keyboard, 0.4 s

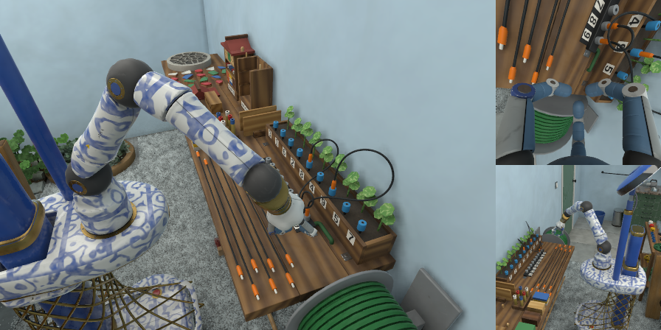R 107 593 514, 36 87 33, 88 -44 19, 24, tips 0 -20 132, 17 10 132, -17 10 132. Base. Camera 750, -2 61 79, 100 3 0

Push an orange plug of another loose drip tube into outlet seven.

> a1 f58 s6 k18 q2 j15
